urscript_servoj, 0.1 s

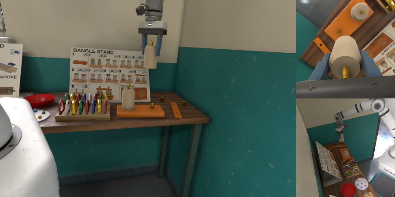R joints -23 34 82 0 64 4, 615 234 274, 0 0 -100, -32 95 0, 55. Torso joints 489. Base. Camera 139 -291 302, 64 70 -32, 75 -66 7
servoj([-0.3984, 0.5970, 1.4375, -0.0018, 1.1113, 0.0785])
rq_move(128)
set_torso([0.489])
set_base([0.000, 0.000, 0.0000])

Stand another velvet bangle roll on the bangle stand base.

servoj([-0.3974, 0.6005, 1.4323, -0.0009, 1.1146, 0.0771])
rq_move(148)
set_base([-0.021, 0.000, 0.0000])
